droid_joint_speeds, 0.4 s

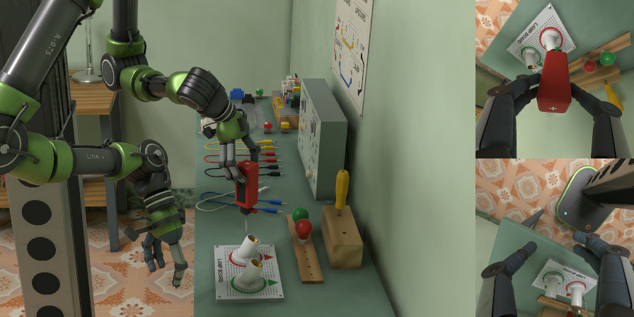R joints -42 -49 120 -40 -81 -72, 161 -243 115, 0 0 -100, -57 82 0, 56, tips 0 -37 145, 12 36 146, -12 36 147. L joints -57 -16 120 -44 -92 -74, 342 -16 225, 28 -27 -92, 68 74 -1, 35, tips 0 26 144, 12 -27 146, -12 -26 146. Torso joints 816. Base. Camera 227 -1395 906, 6 91 -42, 100 -6 1

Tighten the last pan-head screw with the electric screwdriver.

[0.01, 0.00, 0.00, 0.00, 0.01, -0.01, 0.55, 0.000, 0.000, 0.000, 0.000, 0.000, 0.000, 0.000, 0.000, 0.000, 0.00, 0.00, -0.05, 0.00, 0.04, 0.03, 0.84, 0.000, 0.000, 0.000, 0.000, 0.000, 0.000, 0.000, 0.000, 0.000, 0.000, 0.000, 0.000, 0.000]
